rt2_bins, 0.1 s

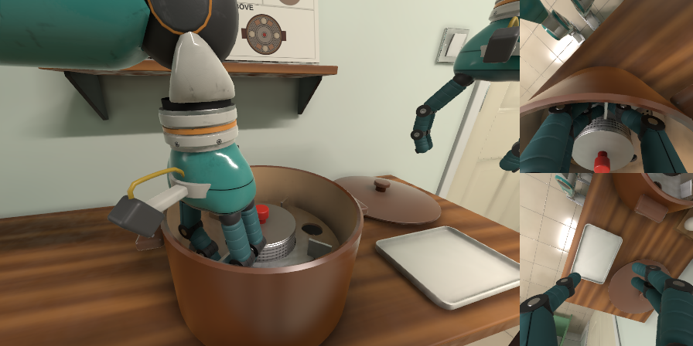R 398 -364 199, 6 2 -100, 89 44 6, 72, tips 0 -46 146, 12 44 147, -12 44 148. L 385 -24 88, 5 -4 -100, 69 72 0, 2, tips 0 9 145, 12 -9 146, -12 -10 147. Base. Head -14 22. Camera 198 -23 275, 90 -23 -37, -24 -97 0

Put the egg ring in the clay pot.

0 139 140 129 132 123 96 12 128 120 128 128 134 128 128 134 128 128 130 146 128 129 130 242 128 129 127 128 126 128 128 126 128 128 128 128 128 128
